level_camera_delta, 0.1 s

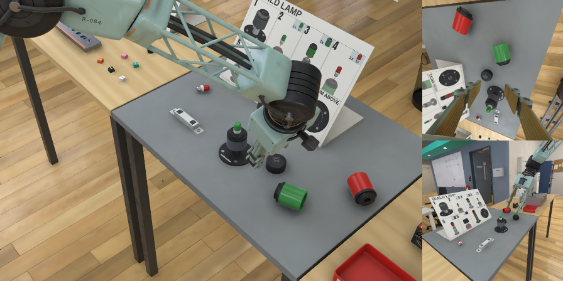R 142 877 886, -2 89 46, -78 27 -56, 73. Base. Camera 1009, 0 69 72, 100 0 0

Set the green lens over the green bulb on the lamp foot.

R516504484475488488500 B500500500
